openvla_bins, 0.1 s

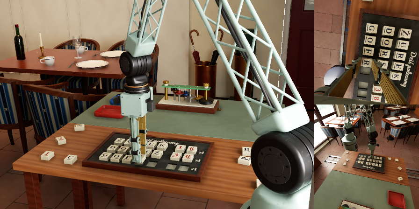R -66 178 1422, 2 95 32, 30 -31 90, 43. Base. Camera 690, -2 -94 -33

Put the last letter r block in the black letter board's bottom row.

128 129 128 128 128 128 49 128 128 128
